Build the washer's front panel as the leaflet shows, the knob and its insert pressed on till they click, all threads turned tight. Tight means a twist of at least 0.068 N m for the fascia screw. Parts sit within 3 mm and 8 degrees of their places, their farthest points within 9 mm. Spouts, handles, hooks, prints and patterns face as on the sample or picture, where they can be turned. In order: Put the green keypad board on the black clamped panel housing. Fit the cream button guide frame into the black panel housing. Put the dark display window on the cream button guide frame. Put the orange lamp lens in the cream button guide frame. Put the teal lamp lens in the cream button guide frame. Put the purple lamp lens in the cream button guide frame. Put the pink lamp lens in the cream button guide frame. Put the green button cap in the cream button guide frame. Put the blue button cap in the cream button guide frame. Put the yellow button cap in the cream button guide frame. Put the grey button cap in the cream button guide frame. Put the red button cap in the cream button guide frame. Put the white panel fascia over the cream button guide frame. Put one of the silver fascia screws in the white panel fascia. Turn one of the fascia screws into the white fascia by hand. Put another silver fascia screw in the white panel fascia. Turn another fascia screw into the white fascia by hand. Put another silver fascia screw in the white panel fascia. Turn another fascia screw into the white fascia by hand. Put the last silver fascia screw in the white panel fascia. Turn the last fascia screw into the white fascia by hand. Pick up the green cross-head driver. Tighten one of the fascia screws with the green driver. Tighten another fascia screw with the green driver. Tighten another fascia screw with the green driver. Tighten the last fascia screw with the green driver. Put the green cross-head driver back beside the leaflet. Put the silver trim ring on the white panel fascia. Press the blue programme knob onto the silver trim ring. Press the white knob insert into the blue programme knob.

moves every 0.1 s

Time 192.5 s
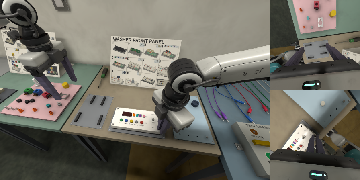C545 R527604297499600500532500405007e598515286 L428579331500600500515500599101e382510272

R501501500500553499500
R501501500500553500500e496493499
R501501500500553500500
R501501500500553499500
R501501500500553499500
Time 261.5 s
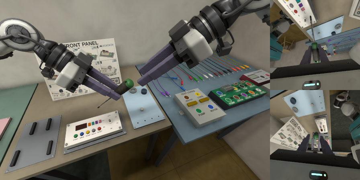C545 R504551316431572504494499400046e614520276 L487569315570572503496500600029e378519271

R497496498501490502500
hold
R500500499500499500500 L500500500
hold
hold
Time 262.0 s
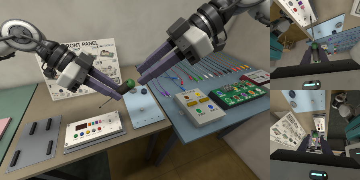C545 R504550315429571498503500400046e612522278 L487569315570571502497500600029e378519271

R496504500
R492508500
R487513500
R484516500
R483517500
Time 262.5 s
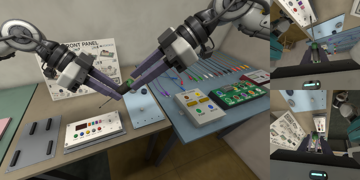C545 R497556315429571498503500400046e610523280 L487569315570571502497500600029e378519271

R483517499e490501508
R483516499e491500507
R485515499
R489512500
R493507500
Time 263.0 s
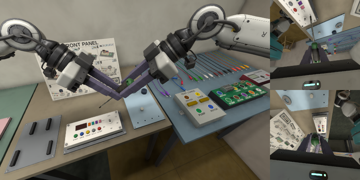C545 R490564315429571498503500400046e605524284 L487569315570571502497500600029e378519271

hold
hold
R500500500500500500460
R500500500500500500460
R500500500500500500460
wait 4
R500500500500500500464
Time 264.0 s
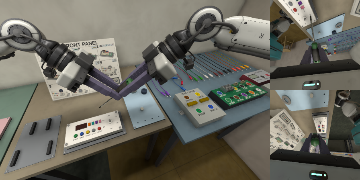C545 R489564315429571498503500400032e605524285 L487569315570571502496500600029e378519271

hold
hold
L500500500500501500517
hold
hold
hold
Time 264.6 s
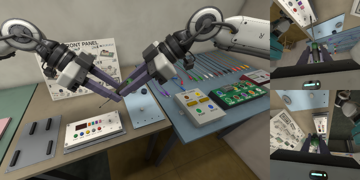C545 R489564315430571498503500400032e605524285 L487569315570571502497500600046e378519271

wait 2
L497498500
L492494499
L483488499
L472482499
L461483498
